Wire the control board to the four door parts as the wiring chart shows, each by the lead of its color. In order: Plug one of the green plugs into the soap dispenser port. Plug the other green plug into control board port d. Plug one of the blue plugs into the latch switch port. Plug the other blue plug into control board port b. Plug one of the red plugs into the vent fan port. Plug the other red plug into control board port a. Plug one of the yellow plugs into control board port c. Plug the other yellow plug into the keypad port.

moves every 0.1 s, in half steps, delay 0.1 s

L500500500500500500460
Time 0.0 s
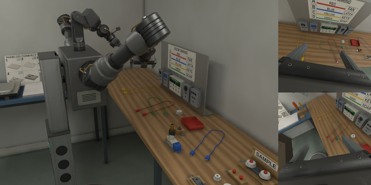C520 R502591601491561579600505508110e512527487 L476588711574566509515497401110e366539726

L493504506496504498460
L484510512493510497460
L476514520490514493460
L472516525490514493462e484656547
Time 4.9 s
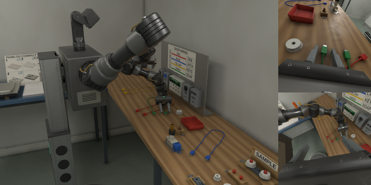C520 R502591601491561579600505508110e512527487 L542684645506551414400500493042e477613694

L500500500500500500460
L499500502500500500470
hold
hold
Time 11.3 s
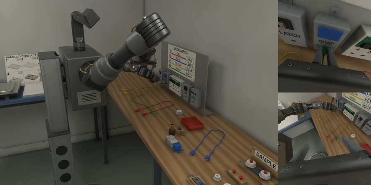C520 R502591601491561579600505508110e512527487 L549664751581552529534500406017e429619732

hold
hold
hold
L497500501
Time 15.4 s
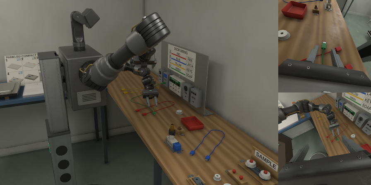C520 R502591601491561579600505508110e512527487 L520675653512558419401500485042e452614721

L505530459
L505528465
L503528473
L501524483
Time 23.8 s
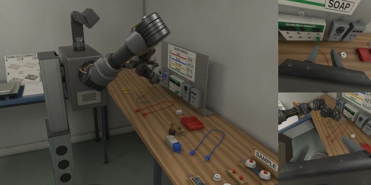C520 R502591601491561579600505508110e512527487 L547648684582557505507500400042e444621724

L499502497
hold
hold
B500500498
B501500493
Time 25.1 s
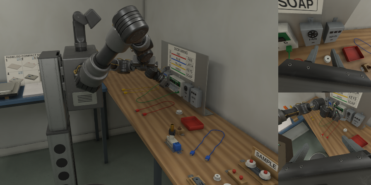C520 R506591584506561579599505489110e492521474 L565648656581558489487499401042e469621717

Re485476515 B506500431
L498500499 B506500427
L499500497 B507500424
L499500497500502500500 B507499420
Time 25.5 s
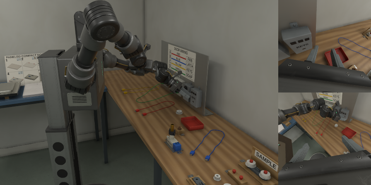C520 R507591564522561576595505469110e469516464 L579648623577558473467500405042e497621702

R501500498 L501500498 B507499416
B507499415
B508499414
B508499414
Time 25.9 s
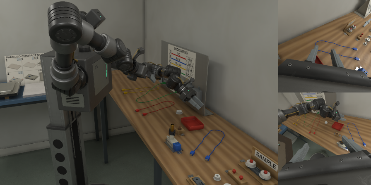C520 R502591541540561569585505447110e442516453 L587648580568558455445500417042e526621678

B508499415
B507499416
B507499418
B507499421
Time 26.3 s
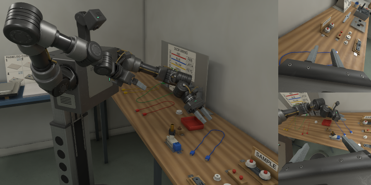C520 R492591519556561557568505427110e411516450 L584648536554558439425500433042e549621646

B506499425
B506500429
B506500433
B505500438
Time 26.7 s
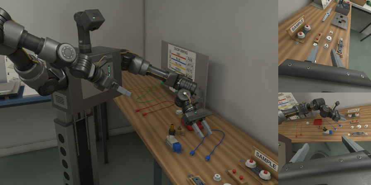C520 R479591503567561543551505414110e384516453 L573648500540558429413500451042e563621614

B505500442
R499500502 L499500502 B504500450
Re500504496 L501500503 B504500457
Re496516485 B503500464
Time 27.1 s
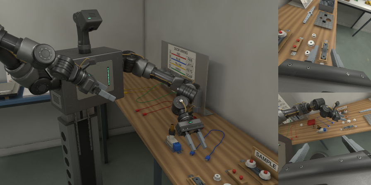C520 R467591493573561531536505407110e365516460 L559648474527558423406500466042e568621587

Re492524479 B502500472
Re493526477 L501500503 B502500479
Re493528477 L501498503 B501500487
R503498503e488552458 L503498503500498500500
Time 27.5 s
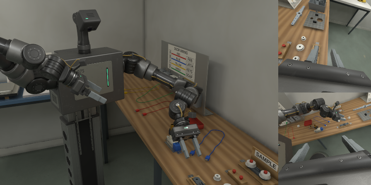C520 R461591489575561526529505404110e353520461 L551648464521558421404500474042e569621574

R503500503
hold
hold
hold
L511506520500506500500
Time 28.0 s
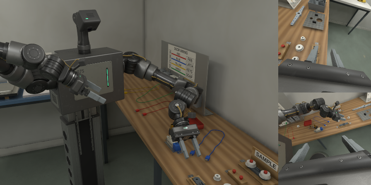C520 R461591489575561525529505404110e351527456 L551648464522558421404500473042e569620572

L525514542500514500500
L543522567500524500500
L553524582498530499500
L559524594498534499500
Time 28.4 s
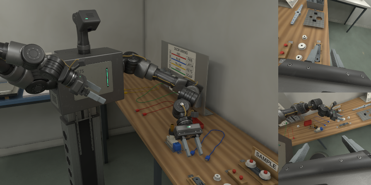C520 R461591489575561526529505404110e351527456 L555650471515558420402500481042e572620584

L558518597499534502500
L560514598499534502500
L559512596500534500500
L561516599500534500500
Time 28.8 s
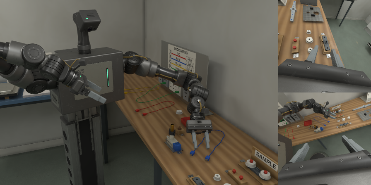C520 R461591490575561525529505404110e351527456 L567654490496558418400500504042e575615609

L559520596499534502500
L559532596499534502500
L553544589500534500500
L543562576500532500500
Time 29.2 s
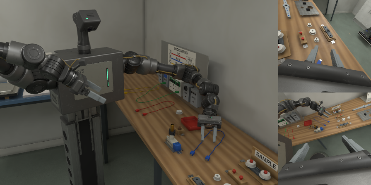C520 R461591490575561525529505404110e351527456 L579659510477557421404500528042e575608624

L533574558500530500500
L512568527500524500500
L499550502500516500500
L492526492500508500500
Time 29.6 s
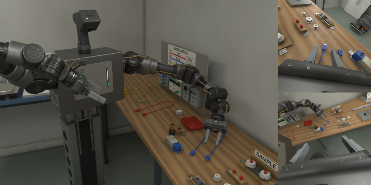C520 R461591490575561525529505404110e351527456 L586672522461557427412500547042e575610621

hold
hold
L500500500
hold
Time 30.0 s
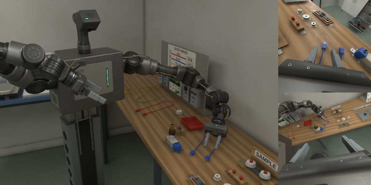C520 R461591490575561525529505404110e351527456 L585675521459557429413500550042e575611618

hold
hold
hold
hold
hold
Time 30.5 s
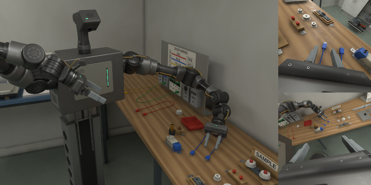C520 R461591490575561525529505404110e351527456 L585675521459557429413500550042e575611618

L498500499
hold
hold
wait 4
L491510485500504500500
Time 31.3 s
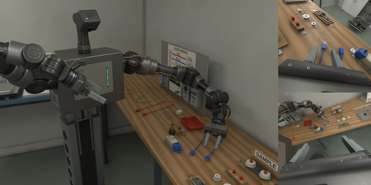C520 R461591490575561525529505404110e351527456 L585675521459557429413500550042e575611618

L482522470500506500500
L479530464500508500500
L482528470
L485526478
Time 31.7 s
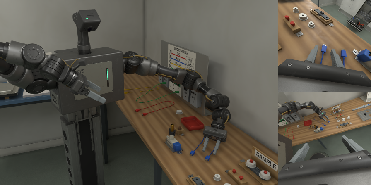C520 R461591489575561525529505404110e351527456 L582680516456557431415500553042e575614613

L489524486500502500500
L496514494
hold
hold
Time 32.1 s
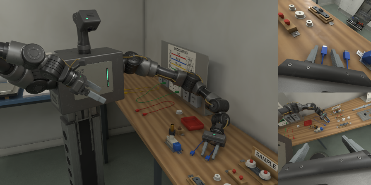C520 R461591490575561525529505404110e351527456 L580684513455557431416500554042e575617608

L500500500501500498460
L499500502501500498460
L499500502500500500460
L500500500500500500465
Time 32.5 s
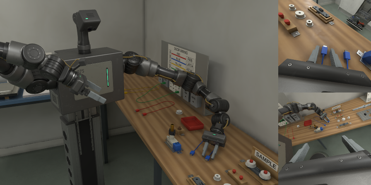C520 R461591490575561525529505404110e351527456 L580684513456557431416500554028e575617608

hold
hold
hold
hold
L500480500
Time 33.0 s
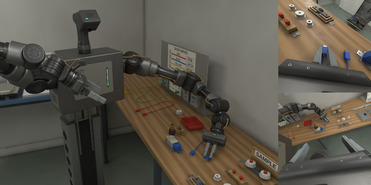C520 R461591490575561525529505404110e351527456 L580684513455557431416500555017e575617608

L498456499
L496426498
L490410498
L485398495
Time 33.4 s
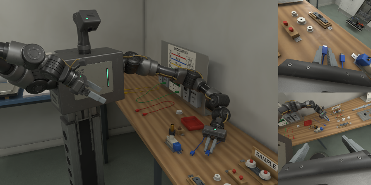C520 R461591490575561525529505404110e351527456 L580673513456557431416501554017e576613611

L477396492499500502500
L469398491
L464398488
L460402487
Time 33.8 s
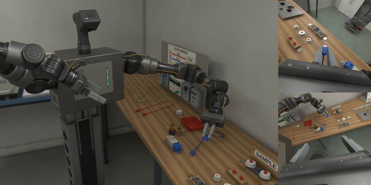C520 R461591490575561525529505404110e351527456 L575653511456557431416500554017e577605616

L458404486
L461406485
L466414487
L475434491
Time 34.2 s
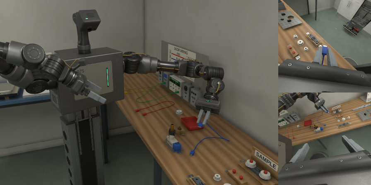C520 R461591490575561525529505404110e351527456 L567634508456557431416500554017e578600617

L483452495
L490476498
hold
hold
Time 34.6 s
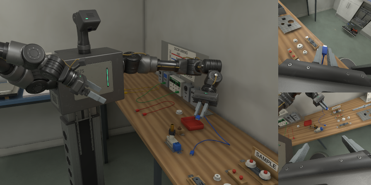C520 R461591490575561525529505404110e351527456 L564625507456557431416500554017e579597616

hold
hold
L500500500
B497500497
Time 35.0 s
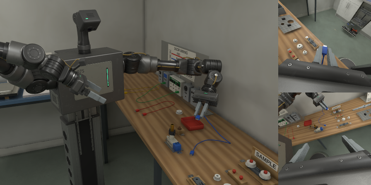C520 R461591490575561525529505404110e351527456 L564625507455557431416500554017e579597615

B488500492
B476500484
B464501476
Re508466527 L492492508 B454501469
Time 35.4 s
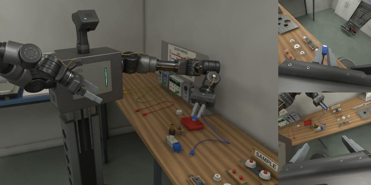C520 R455591493576561523526505404110e346527462 L558626508453557433418499557017e577597616

Re512452538 L494494504 B445502464
R497496503e511462531 B439502460
Re508474521 B434503457
Re511476520 L499500502 B433503457
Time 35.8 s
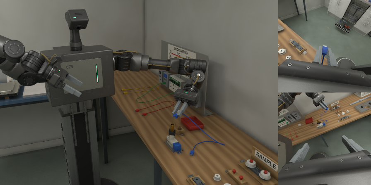C520 R432591511578561515515505401110e324520494 L537625514446557438425500566017e568597618

Re512478518 B434503457
B437502460
Re494508493 B443502464
B450502468
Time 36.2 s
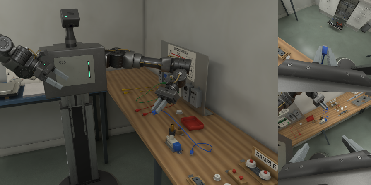C520 R409590534579561505503504400110e302516534 L513625524439557445433500574017e558597623

Re490516487 L502502496 B460501473
B470501482
R503502497e468566453 L503502497 B483500490
B494500498
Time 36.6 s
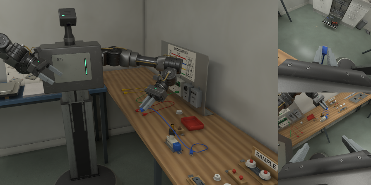C520 R398590549579561499495504400110e288519557 L500625531435557449439500579017e552597627

B500500508
B501500517
R504500502 B501500529
Re519462526 L502496510 B500500540
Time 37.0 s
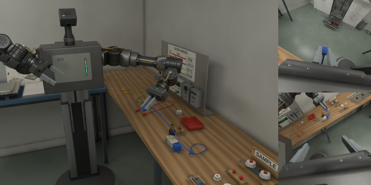C520 R401591548579561502498505400110e285527551 L504626534437557448436500577017e551597632

R502498505e513472519 L503498508 B500500550
Re503496503 B500500559
R503500499 B500500566
Re496514489 B500500572
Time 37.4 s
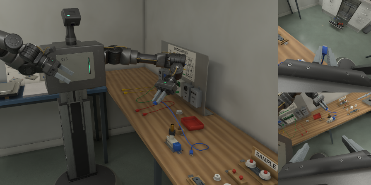C520 R416591552578561514514505401110e301524540 L520625555446557438425500566017e552597655

L499498502 B500500576
L502498505500498500500 B500500579
B500500581
Re500506496 B500500582
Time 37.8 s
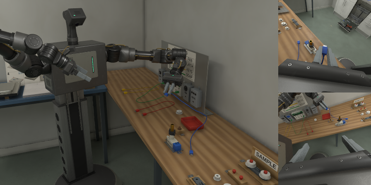C520 R437591560573561531536505407110e326525521 L538625586461557428412500547017e546596690

R500500500 B500500580
B500500576
B500500571
B500500564
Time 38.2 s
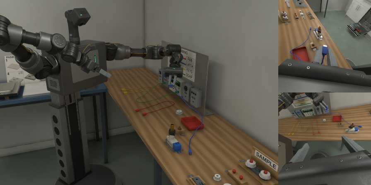C520 R455591573564561547557505418110e357526508 L547625621479557420403500525017e530597725

L498500499 B500500557
B500500549
R499500497 B500500539
L500498496 B500500529
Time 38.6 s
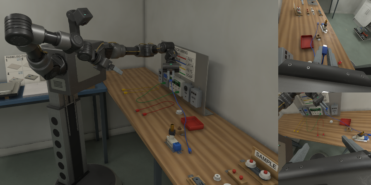C520 R466591584555561557569505428110e381526504 L549626647492557418400500509017e515597748

B500500518
R497500497 L500498496502502501500
hold
hold
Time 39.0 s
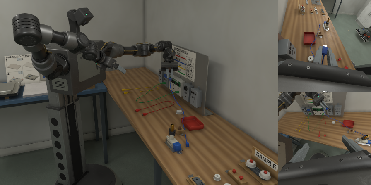C520 R468591587553561559572505431110e389526504 L549625653495557418400500506017e509597755

hold
hold
L497500503
L476504505498498499500
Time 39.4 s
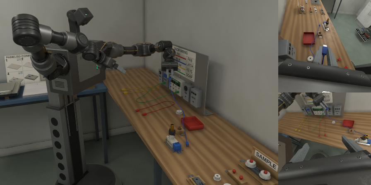C520 R468591587553561559572505431110e389526504 L549625653495557418400499506017e509596754

L453510512495494498500
L431514533491490496500
L421516555486488496500
L426514579486486498500
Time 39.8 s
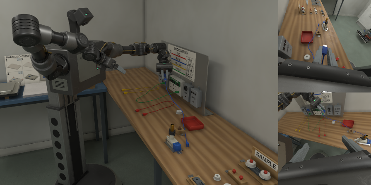C520 R468591586553561559572505431110e389527504 L539628657500554416400502501017e502596762

L440512596486484498500
L455510607485480500500
L463508608485478500500
L470506613485474500500e400398535
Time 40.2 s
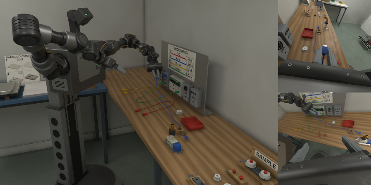C520 R468591587553561559572505431110e389527504 L527630676511546412401502488017e479581780

L474506615486470503500e412420521
L477508617487468505500e423438512
L479510617489466506500
L484512611490464507500
